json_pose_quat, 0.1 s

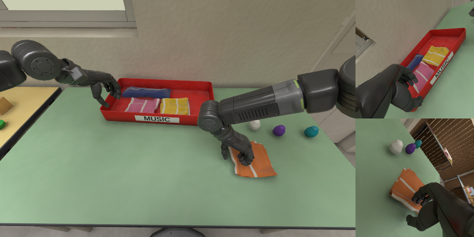R 401 -205 24, -21 -4 -98, -1 -100 4, 38, tips 15 20 124, 21 73 125, 4 73 125, -12 74 122, -28 76 109. L 546 240 176, 2 -8 -100, -88 47 -5, 35, tips 15 -22 124, 21 -72 125, 4 -72 125, -13 -73 122, -27 -75 109. Base. Head 0 40. Camera 139 1 516, 68 0 -73, 0 -100 0
{"right": {"position": [0.401, -0.205, 0.024], "rotation": [0.020, 0.994, -0.006, -0.106], "gripper": 0.038, "thumb": [0.015, 0.020, 0.124], "index": [0.021, 0.073, 0.125], "middle": [0.004, 0.073, 0.125], "ring": [-0.012, 0.074, 0.122], "little": [-0.028, 0.076, 0.109]}, "left": {"position": [0.546, 0.240, 0.176], "rotation": [0.014, 0.512, -0.858, 0.039], "gripper": 0.035, "thumb": [0.015, -0.022, 0.124], "index": [0.021, -0.072, 0.125], "middle": [0.004, -0.072, 0.125], "ring": [-0.013, -0.073, 0.122], "little": [-0.027, -0.075, 0.109]}, "base": [0.000, 0.000, 0.000], "head": [0.001, 0.698]}

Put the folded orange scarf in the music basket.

{"right": {"position": [0.401, -0.206, 0.022], "rotation": [0.027, 0.994, -0.005, -0.102], "index": [0.021, 0.072, 0.125], "little": [-0.028, 0.077, 0.109]}, "left": {"thumb": [0.015, -0.021, 0.124]}}
